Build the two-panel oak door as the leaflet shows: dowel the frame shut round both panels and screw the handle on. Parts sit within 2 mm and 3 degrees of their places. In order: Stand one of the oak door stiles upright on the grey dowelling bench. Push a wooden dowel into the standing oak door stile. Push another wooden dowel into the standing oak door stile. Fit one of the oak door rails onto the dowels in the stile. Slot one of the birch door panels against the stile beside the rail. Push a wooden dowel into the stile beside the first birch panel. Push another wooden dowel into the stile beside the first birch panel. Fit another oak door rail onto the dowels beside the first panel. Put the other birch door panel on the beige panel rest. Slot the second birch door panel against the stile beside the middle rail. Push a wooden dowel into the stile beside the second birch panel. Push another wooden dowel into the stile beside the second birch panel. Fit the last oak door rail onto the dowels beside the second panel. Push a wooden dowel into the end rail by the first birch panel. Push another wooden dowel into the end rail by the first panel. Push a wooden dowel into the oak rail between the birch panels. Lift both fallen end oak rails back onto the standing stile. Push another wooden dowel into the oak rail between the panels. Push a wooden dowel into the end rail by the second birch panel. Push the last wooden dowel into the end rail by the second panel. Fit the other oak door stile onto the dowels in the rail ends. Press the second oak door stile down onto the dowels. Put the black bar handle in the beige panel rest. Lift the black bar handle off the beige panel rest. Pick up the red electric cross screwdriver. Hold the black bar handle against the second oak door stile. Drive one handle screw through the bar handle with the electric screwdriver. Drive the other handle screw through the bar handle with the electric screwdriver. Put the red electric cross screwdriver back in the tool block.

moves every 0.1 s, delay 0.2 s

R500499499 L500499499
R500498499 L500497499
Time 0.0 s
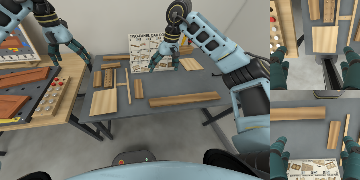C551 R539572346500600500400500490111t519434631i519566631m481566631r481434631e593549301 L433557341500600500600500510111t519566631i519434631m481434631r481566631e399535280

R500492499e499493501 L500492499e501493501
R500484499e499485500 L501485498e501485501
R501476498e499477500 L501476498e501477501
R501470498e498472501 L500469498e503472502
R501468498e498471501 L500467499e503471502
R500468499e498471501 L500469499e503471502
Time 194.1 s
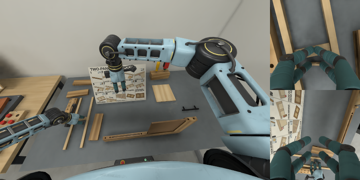C551 R483593329500600500527500404014t519485631i519516631m481516631r481485631e556537308 L404660310502596528599502487000t519504631i519491631m481486630r481518631e377566236

hold
hold
hold
Lt500499500i500502499m500500501
Lt500506500i500496499m500497500r500501500
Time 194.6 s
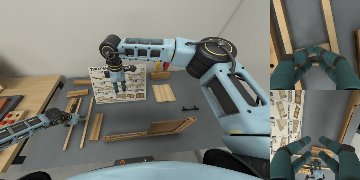C551 R483593329500600500527500404014t519485631i519516631m481516631r481485631e557537308 L404660310502596528599502487000t519505631i519492631m481486630r481518631e377566236

Lt500514501i500489500m500494501r500503501
Lt500515500i500487500m500493501r500504501
Li500490500
Lm500497500r500503500
hold
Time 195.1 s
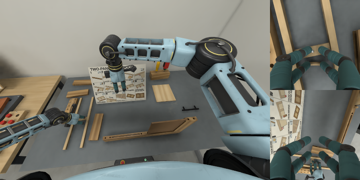C551 R483593329500600500527500404014t519485631i519516631m481516631r481485631e557537308 L404660310502596528599502487016t519517632i519484631m481481631r481519631e377566236

Lr500501500
hold
Lr500499500
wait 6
L501501499
L501503499
L501504499
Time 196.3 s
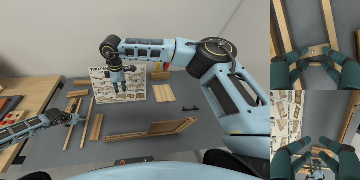C551 R483593329500600500527500404014t519485631i519516631m481516631r481485631e557537308 L404660310502596528599502487026t519521631i519479631m481478631r481521631e377566236

hold
hold
L500502499r500501500
Lm500501500
hold
Lr500501501
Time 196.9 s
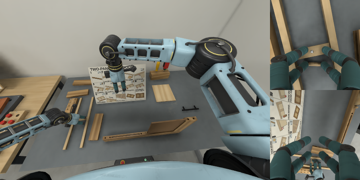C551 R482593329500600500527500404014t519485631i519516631m481516631r481485631e556537308 L404661311502596528599501487026t519521631i519479631m481478631r481521630e377566237

hold
Lt500498499i500503499m500503499r500498500
Lt500494498i500509497m500509497r500493498
L500501499i500508498m500509498
hold
Lr500493499
Lt500504502i500494502m500498501r500499501
Li500494502
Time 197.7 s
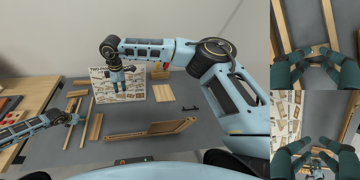C551 R482593329500600500527500404014t519485631i519516631m481516631r481485631e556537308 L404661310502596528599502487013t519516629i519486629m481482630r481520630e377566237

Lm500498501r500499501
L501501499
Lr500499501
Lm500501500r500499501
L500498499r500499501
L500495499m500502500
